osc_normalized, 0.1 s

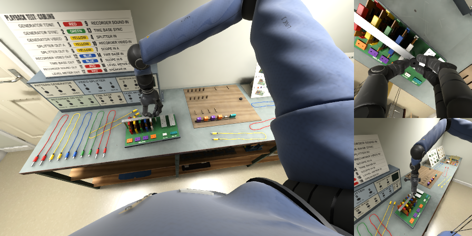R 628 76 139, 0 0 -100, 63 -77 0, 13, tips 0 -18 176, 15 18 178, -15 17 178. Base. Head -7 52. Camera 132 -12 711, 61 -7 -79, -12 -99 0

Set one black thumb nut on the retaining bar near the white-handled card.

[0.002, 0.003, 0.000, 0.001, 0.000, -0.284, 1.00, 0.000, 0.000, 0.000, 0.000, 0.000, 0.000, 0.000, 0.000, 0.000, 0.000, 0.000, 0.000, 0.000, 0.000]
